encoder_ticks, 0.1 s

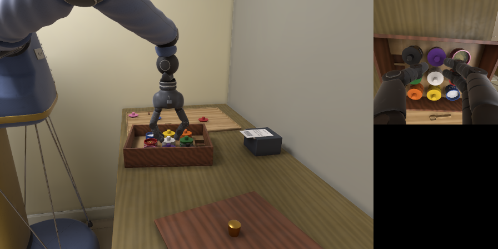R joints 117 59 -125 125 -73 4 -14, 603 -373 97, 0 0 -100, -97 24 0, 35, tips 0 -29 177, 15 28 178, -15 28 178. Torso joints 670. Base. Camera 385 -1275 475, 29 90 -34, 95 -30 1
3378,2721,628,3467,1214,2096,1893,35,0,-29,177,15,28,178,-15,28,178,670,0,0,2048

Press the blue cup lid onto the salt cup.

3375,2664,649,3477,1220,2114,1957,31,0,-27,176,15,26,178,-15,27,178,671,0,0,2048
